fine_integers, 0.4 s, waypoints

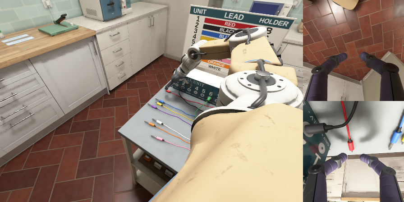R 363 -687 57, 44 -7 -89, 16 99 0, 25, tips 0 -21 146, 0 21 147. L 325 294 188, 8 5 -100, -51 86 0, 25, tips 0 21 146, 0 -20 147. Base. Head -55 44. Camera 65 -69 591, 41 -59 -70, -82 -57 0
36282,-68681,5685,2206,26661,-523,2509,0,-2114,14635,0,2055,14654,32522,29381,18772,-8027,29463,430,2505,0,2129,14620,0,-2036,14681,0,0,0,-9593,7672

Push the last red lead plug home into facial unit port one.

36993,-69425,2118,2236,26657,-532,1536,0,-1510,14494,0,1315,14520,32564,29360,18762,-8027,29466,427,2507,0,2131,14615,0,-2046,14677,0,-1,3,-9578,7672
